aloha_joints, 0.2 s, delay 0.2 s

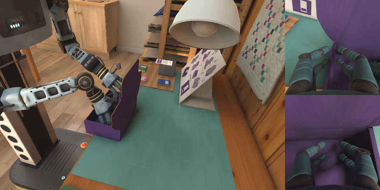R joints -1 -2 -37 99 -25 -72 132, 460 -37 733, 58 -3 -81, -6 -100 0, 33, tips 18 -25 131, 19 24 131, -19 25 131, -19 -25 131. L joints -13 20 -34 118 -29 -52 151, 454 119 784, 83 -4 -56, 9 -98 20, 19, tips 19 19 130, 19 -16 130, -19 -16 130, -19 17 130. Torso joints 677. Base. Camera 642 -495 1246, -14 79 -59, 97 22 7
[-0.234, 0.349, -0.586, 2.066, -0.501, -0.915, 2.638, 0.17, 0.019, 0.019, 0.130, 0.019, -0.016, 0.130, -0.019, -0.016, 0.130, -0.019, 0.017, 0.130, -0.017, -0.029, -0.640, 1.727, -0.434, -1.255, 2.296, 0.30, 0.018, -0.025, 0.131, 0.019, 0.024, 0.131, -0.019, 0.025, 0.131, -0.019, -0.025, 0.131, 0.677, 0.000, 0.000, 0.000]

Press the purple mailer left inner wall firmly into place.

[-0.234, 0.347, -0.585, 2.055, -0.504, -0.905, 2.642, 0.00, 0.019, 0.008, 0.127, 0.019, 0.001, 0.124, -0.019, 0.001, 0.124, -0.019, 0.000, 0.124, -0.020, -0.023, -0.636, 1.706, -0.427, -1.231, 2.303, 0.30, 0.018, -0.025, 0.131, 0.019, 0.025, 0.131, -0.019, 0.030, 0.133, -0.019, -0.027, 0.132, 0.676, 0.000, 0.000, 0.000]
